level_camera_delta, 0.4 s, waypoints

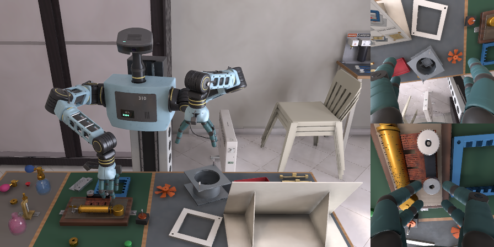R -294 853 1104, 0 100 0, 6 0 100, 32, tips 19 -24 131, 19 24 131, -19 24 131, -19 -24 131. L 42 611 1093, 0 100 0, -99 0 17, 112, tips 19 66 131, 19 -66 131, -19 -66 131, -19 66 131. Base. Camera 1733, 0 45 89, 100 0 0

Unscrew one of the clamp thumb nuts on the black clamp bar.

R491499486500614500499t500500500i500500500m500500500r500499500 L500500500500500500500 B500500500
